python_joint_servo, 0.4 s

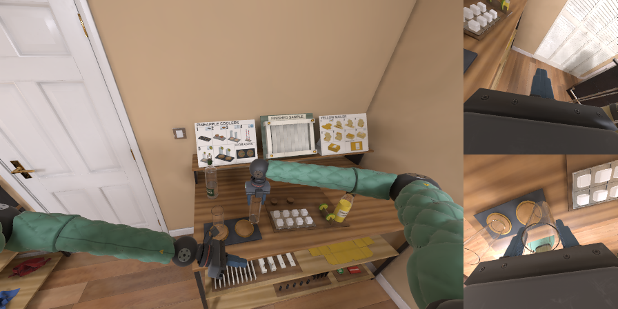R joints 66 57 -80 119 73 -87 70, 654 -263 195, 0 0 -100, -15 -99 0, 60. L joints 77 36 -117 130 -76 3 -29, 406 -123 192, -23 -91 -35, -94 12 31, 0. Torso joints 859. Base. Camera 152 -23 801, 83 -19 -52, -22 -97 0
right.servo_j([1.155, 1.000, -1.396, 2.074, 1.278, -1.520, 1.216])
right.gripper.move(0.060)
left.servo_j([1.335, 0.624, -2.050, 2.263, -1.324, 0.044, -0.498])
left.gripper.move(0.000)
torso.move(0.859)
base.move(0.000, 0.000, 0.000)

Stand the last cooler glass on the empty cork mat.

right.servo_j([1.146, 0.918, -1.407, 2.094, 1.250, -1.539, 1.311])
right.gripper.move(0.045)
left.servo_j([1.344, 0.619, -2.059, 2.263, -1.327, 0.037, -0.492])
base.move(0.000, 0.000, -0.001)
